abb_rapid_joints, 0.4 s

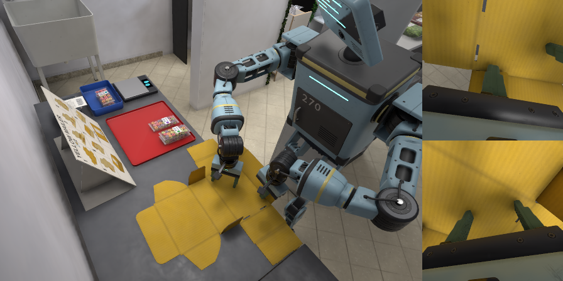R joints 99 14 -102 76 86 -75 26, 521 -49 875, 1 0 -100, 61 -79 0, 79. L joints 93 31 -93 105 75 -78 74, 438 90 890, 4 -9 -99, -4 -100 9, 0. Torso joints 475. Base. Camera 972 370 1734, -45 -53 -72, -81 58 9
T_ROB_R: MoveAbsJ [99.5,13.7,-101.8,76.2,85.6,-74.7,26.1], vmax, fine, tool0;
T_ROB_R: g_MoveTo 79.3;
T_ROB_L: MoveAbsJ [92.8,31.0,-92.7,105.4,74.7,-78.0,73.7], vmax, fine, tool0;
T_ROB_L: g_MoveTo 0.0;
Set_torso [474.6];
Set_base [0.0,0.0,0.0];

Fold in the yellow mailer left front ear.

T_ROB_R: MoveAbsJ [98.9,13.8,-102.1,76.0,85.3,-74.1,25.2], vmax, fine, tool0;
T_ROB_R: g_MoveTo 79.4;
T_ROB_L: MoveAbsJ [92.5,41.8,-93.6,113.2,65.4,-69.6,72.6], vmax, fine, tool0;
T_ROB_L: g_MoveTo 39.0;
Set_torso [473.2];
Set_base [-0.1,0.1,0.0];
